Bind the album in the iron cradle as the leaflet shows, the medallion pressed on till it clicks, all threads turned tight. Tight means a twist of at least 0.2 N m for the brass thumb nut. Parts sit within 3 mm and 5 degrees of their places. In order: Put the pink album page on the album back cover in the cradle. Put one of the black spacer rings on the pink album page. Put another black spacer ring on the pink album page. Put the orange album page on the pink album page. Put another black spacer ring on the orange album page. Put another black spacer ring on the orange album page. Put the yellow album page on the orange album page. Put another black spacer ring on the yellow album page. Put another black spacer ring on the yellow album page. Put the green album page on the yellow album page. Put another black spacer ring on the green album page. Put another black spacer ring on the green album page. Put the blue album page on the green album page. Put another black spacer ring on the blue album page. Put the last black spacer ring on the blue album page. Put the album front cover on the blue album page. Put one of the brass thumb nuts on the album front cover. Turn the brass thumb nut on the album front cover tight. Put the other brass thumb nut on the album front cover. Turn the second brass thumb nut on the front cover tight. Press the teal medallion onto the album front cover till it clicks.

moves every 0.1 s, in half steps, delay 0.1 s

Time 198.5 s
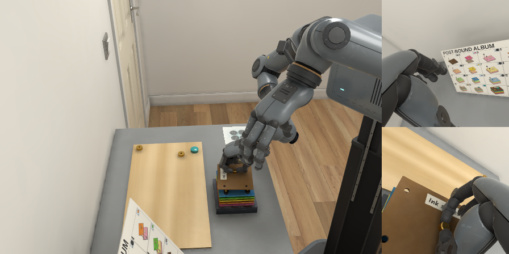C535 R529724503498600500403498526002t517531607i525556609m506545563r486543557e566672587 L536621406501600500578500562096t517513622i529394623m506393625r482393621e637593391

R500502500
R502504500
R502508500
R500512500
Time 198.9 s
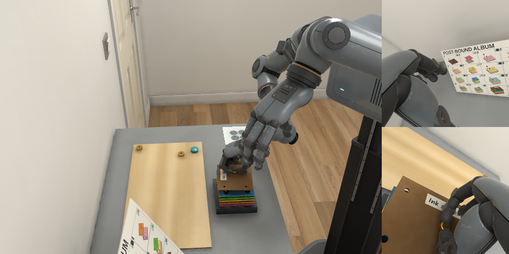C535 R529725503498600500403498526002t517531607i525556609m506545563r486543557e566672587 L536621406501600500578499562096t517513622i529394623m506393625r482393621e637593391

R500514500
R500512500
R500508500
hold
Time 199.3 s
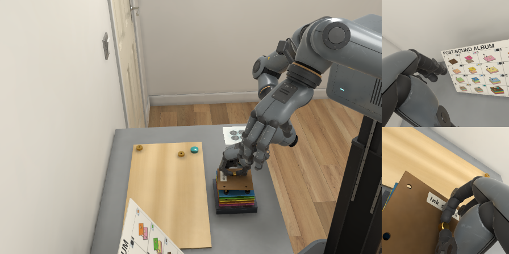C535 R529727503498600500403498526002t517531607i525555609m506545563r486543557e567673587 L536621406501600500578500562096t517513622i529394623m506393625r482393621e637593391

R502502500500500500500
hold
hold
R500498500
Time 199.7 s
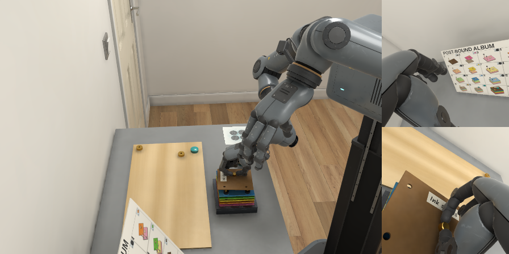C535 R529727503498600500403498526002t517531607i525556609m506545563r486543557e567673587 L536621406501600500578500562096t517513622i529394623m506393625r482393621e637593391

R500492500
R500488500
R500486500
R500486500
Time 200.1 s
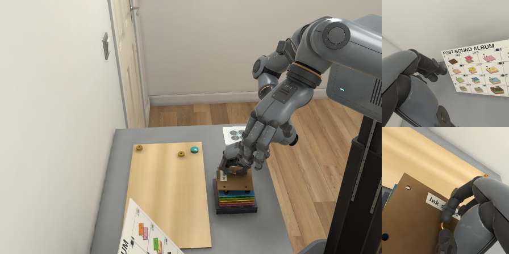C535 R529725503498600500403498526002t517531607i525555609m506545563r486543557e567672587 L536621406501600500578499562096t517513622i529394623m506393625r482393621e637593391

R500486500
R500486500e492494500
R500486500
hold
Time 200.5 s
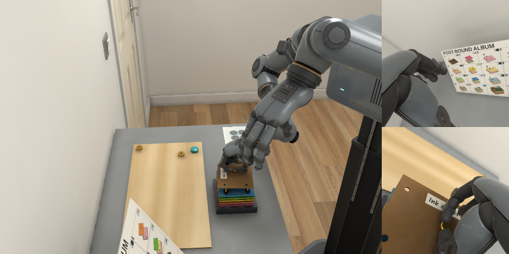C535 R529722503498600500403498526002t517531607i525555609m506545563r486543557e566672587 L536621406501600500578500562096t517513622i529394623m506393625r482393621e637593391

hold
hold
R510492514504492500500
R521486527508484502500
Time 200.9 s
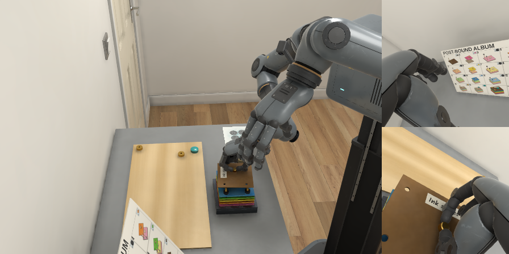C535 R530722504498600501403498524002t517531607i525555609m506545563r486543557e566671588 L536621406501600500578499562096t517513622i529394623m506393625r482393621e637593391

R523496531504488502500
R521510527502494500500
R512512516
hold
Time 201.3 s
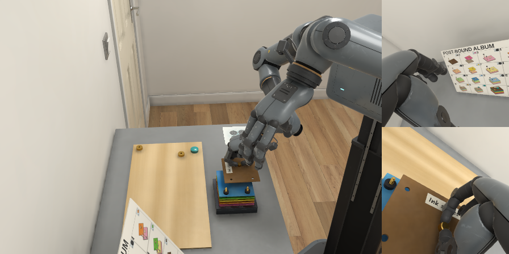C535 R534722510497600503402497518002t517531607i525555609m506545563r486543557e568666594 L536621406501600500578500562096t517513622i529394623m506393625r482393621e637593391

hold
hold
R492500484
R483500472
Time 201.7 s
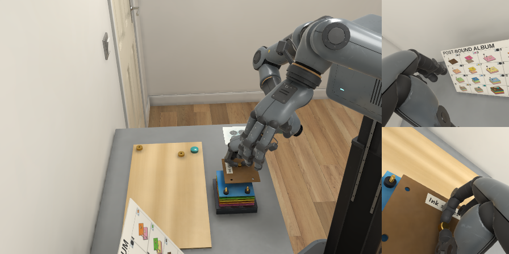C535 R533722509497600503402497518002t517531607i525555609m506545563r486543557e567667593 L536621406501600500578499562096t517513622i529394623m506393625r482393621e637593391

R481504469
R483508474e483512476
R490506484
hold
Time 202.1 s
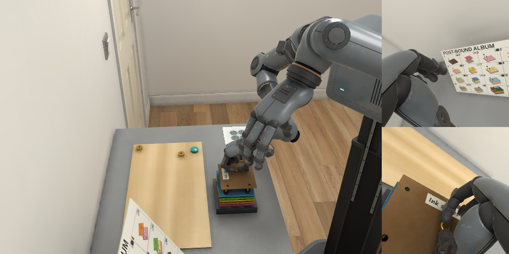C535 R530724503498600504402497518002t517531607i525555609m506545563r486543557e564670588 L536621406501600500578499562096t517513622i529394623m506393625r482393621e637593391

hold
R502498502
hold
hold
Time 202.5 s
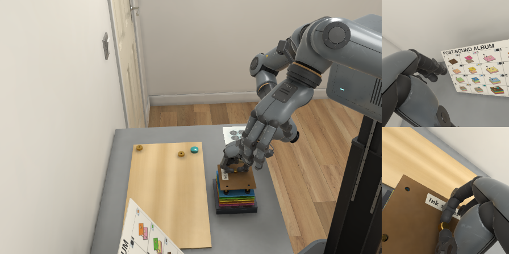C535 R530723503498600503402497518002t517531607i525555609m506545563r486543557e564670588 L536621406501600500578500562096t517513622i529394623m506393625r482393621e637593391

R496500500498500500500
R494500500
R496502502
hold
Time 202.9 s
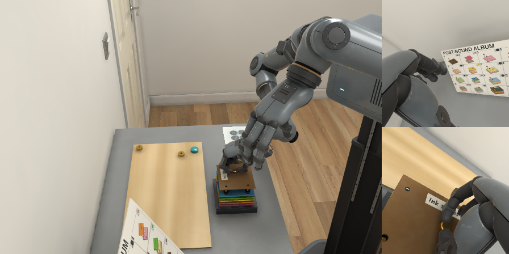C535 R529724503497600503402497518002t517531607i525555609m506545563r486543557e564670588 L536621406501600500578499562096t517513622i529394623m506393625r482393621e637593391

R502502500
R502502500
R500502500
R500502500
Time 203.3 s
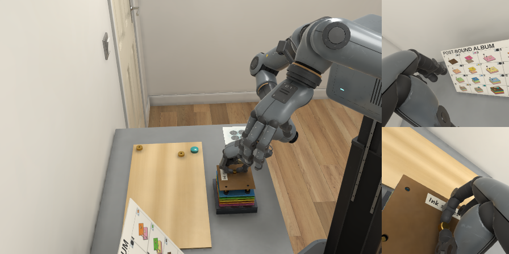C535 R529724504498600503402497518002t517531607i525555609m506545563r486543557e564670588 L536621406501600500578499562096t517513622i529394623m506393625r482393621e637593391

R500504500
R500504500t503509497i499489492
R500506500
R500510500
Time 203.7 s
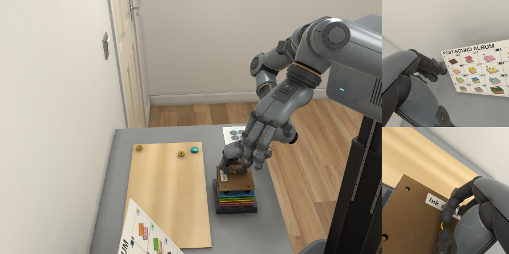C535 R529725504497600503402497518002t517531607i525555609m506545563r486543557e564670588 L536621406501600500578499562096t517513622i529394623m506393625r482393621e637593391

R500512500
R500512500
hold
R502502500
